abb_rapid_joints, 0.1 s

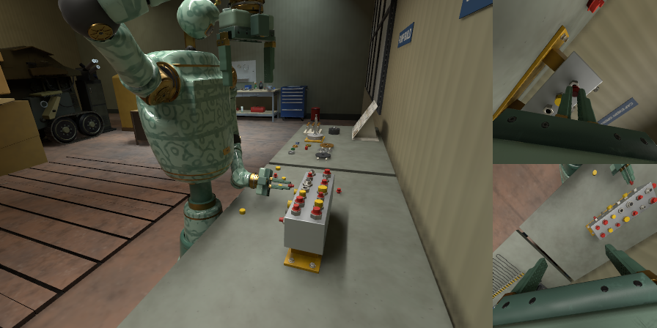R joints 142 59 -114 103 -110 131 -161, 382 -333 1383, 0 0 -100, 42 91 0, 110. L joints -1 12 -60 87 -74 -71 67, 381 49 961, 100 0 -1, 1 51 86, 11. Torso joints 494. Base. Camera 588 -859 1395, -36 87 -34, 93 37 -4
T_ROB_R: MoveAbsJ [141.8,59.2,-114.2,102.6,-109.7,131.0,-161.2], vmax, fine, tool0;
T_ROB_R: g_MoveTo 110.0;
T_ROB_L: MoveAbsJ [-0.5,11.9,-59.9,87.0,-73.6,-71.2,66.6], vmax, fine, tool0;
T_ROB_L: g_MoveTo 11.4;
Set_torso [494.2];
Set_base [0.0,0.0,0.0];

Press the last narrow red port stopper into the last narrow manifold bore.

T_ROB_R: MoveAbsJ [141.8,59.2,-114.2,102.5,-109.7,131.0,-161.3], vmax, fine, tool0;
T_ROB_L: MoveAbsJ [1.1,10.7,-59.4,86.1,-72.7,-70.2,65.4], vmax, fine, tool0;
T_ROB_L: g_MoveTo 0.0;
